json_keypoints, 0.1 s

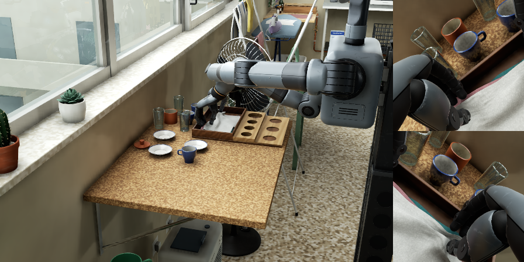R 592 -343 49, -8 4 -100, 99 8 -8, 14, tips 17 33 123, 25 63 125, 6 63 124, -14 63 122. L 593 -187 51, -6 -4 -100, -100 5 6, 16, tips 17 -32 123, 25 -64 124, 6 -65 124, -14 -62 121. Base. Camera 91 1618 794, 27 -88 -39, -96 -29 0
{"right": {"points": [601.7, -347.9, 168.9, 575.7, -344.6, 50.6, 609.0, -342.0, 48.1], "thumb": [16.7, 32.5, 123.2], "index": [24.9, 62.6, 125.1], "middle": [5.6, 62.5, 124.3], "ring": [-14.0, 62.6, 121.7]}, "left": {"points": [600.7, -181.7, 170.6, 575.2, -185.7, 52.1, 610.7, -187.6, 49.9], "thumb": [16.8, -32.3, 122.9], "index": [25.1, -64.0, 124.3], "middle": [5.6, -64.6, 124.2], "ring": [-13.9, -62.3, 121.2]}, "base": [0.0, 0.0, 0.000]}

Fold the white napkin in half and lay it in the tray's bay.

{"right": {"points": [601.2, -347.7, 169.7, 569.5, -344.9, 51.8, 613.9, -341.5, 48.5], "thumb": [16.8, 26.5, 123.2], "index": [24.9, 66.6, 124.1], "middle": [5.6, 66.5, 124.3], "ring": [-14.6, 66.6, 120.8]}, "left": {"points": [600.0, -182.2, 171.4, 569.7, -185.9, 53.2, 614.6, -188.3, 50.3], "thumb": [16.8, -26.2, 122.9], "index": [25.1, -67.0, 124.3], "middle": [5.6, -66.6, 124.2], "ring": [-14.6, -66.4, 121.2]}}
